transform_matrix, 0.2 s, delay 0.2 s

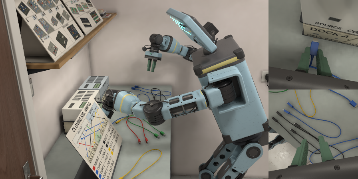R 440 -381 221, 19 25 -95, 80 -60 0, 26. L 712 89 51, 50 -1 -87, -3 -100 -1, 16. Base. Camera 277 1650 900, 13 -92 -37, -99 -12 -5
right matrix: 0.571 0.800 0.186 0.440 0.760 -0.600 0.250 -0.381 0.312 -0.001 -0.950 0.221; gripper: 0.026
left matrix: 0.868 -0.034 0.496 0.712 -0.032 -0.999 -0.011 0.089 0.496 -0.006 -0.868 0.051; gripper: 0.016
base: 0.000 0.000 0.000

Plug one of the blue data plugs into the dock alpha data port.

right matrix: 0.632 0.750 0.195 0.438 0.714 -0.662 0.229 -0.391 0.301 -0.006 -0.954 0.223
left matrix: 0.868 -0.035 0.496 0.711 -0.032 -0.999 -0.014 0.089 0.496 -0.004 -0.868 0.051; gripper: 0.000
